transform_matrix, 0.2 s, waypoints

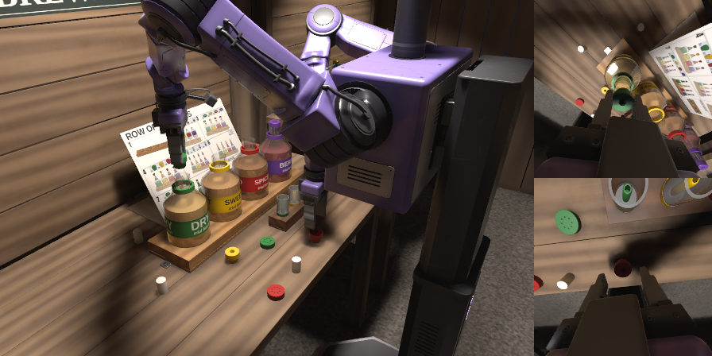R 236 -13 74, 0 0 -100, 9 -100 0, 60. L 499 208 275, 0 0 -100, 61 -79 0, 35. Base. Camera -190 795 671, 52 -72 -46, -81 -58 -1
right matrix: 0.996 0.093 -0.004 0.236 0.093 -0.996 -0.001 -0.013 -0.004 0.001 -1.000 0.074; gripper: 0.060
left matrix: 0.794 0.608 0.005 0.499 0.608 -0.794 0.003 0.208 0.006 0.000 -1.000 0.275; gripper: 0.035
base: 0.000 0.000 0.000

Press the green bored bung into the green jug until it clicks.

right matrix: 0.995 0.095 -0.003 0.233 0.095 -0.995 0.004 -0.012 -0.003 -0.004 -1.000 0.066
left matrix: 0.794 0.608 0.004 0.499 0.608 -0.794 0.004 0.208 0.006 0.000 -1.000 0.275; gripper: 0.025
